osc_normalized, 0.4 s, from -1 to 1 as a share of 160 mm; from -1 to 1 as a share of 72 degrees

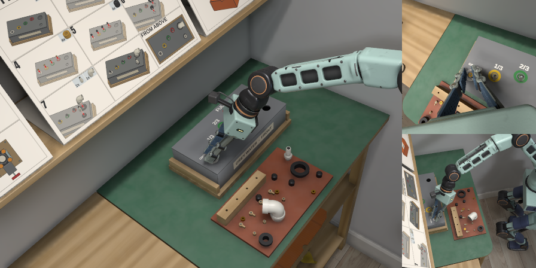R 612 339 921, 26 46 -85, 87 -49 1, 17. Base. Camera -160 704 1871, 64 -28 -71, -49 -87 -10

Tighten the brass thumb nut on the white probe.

[0.000, -0.003, -0.001, -0.002, 0.000, 0.059, 1.00, 0.000, 0.000, 0.000]
